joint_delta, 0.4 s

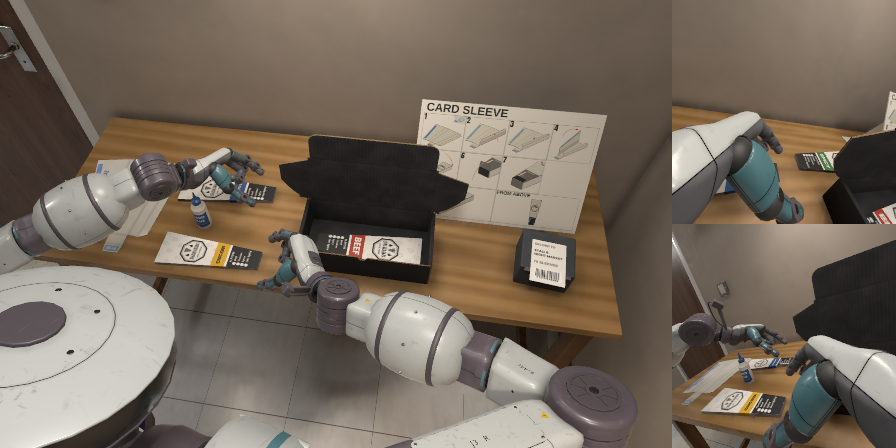R joints 106 51 -103 131 3 -29 127, 568 70 104, -6 77 -63, 96 22 18, 63, tips 22 1 154, 21 115 155, 9 54 93. L joints 61 59 -38 115 51 -44 81, 753 211 106, 19 -72 -66, -96 -29 5, 57, tips 22 -5 153, 21 -110 155, 9 -54 93. Torso joints 402. Base. Camera 73 -336 1082, 53 25 -81, 39 -92 -3

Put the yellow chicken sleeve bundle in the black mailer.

R447341528422518418564500t500500500i500500500m500500500 L497549485390700629299501t501501500i500500500m500499499 B500500500
